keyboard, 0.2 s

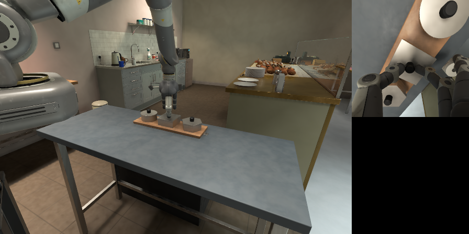R -35 340 903, 0 100 0, -1 0 100, 21, tips 0 -24 175, 30 101 174, 0 20 176, -30 97 175. Base. Camera 1271, 0 38 93, 100 0 0

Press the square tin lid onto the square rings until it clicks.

> r7 z21 thumb 0 -17 0 index 0 9 -5 middle 0 17 1 ring 0 10 -4
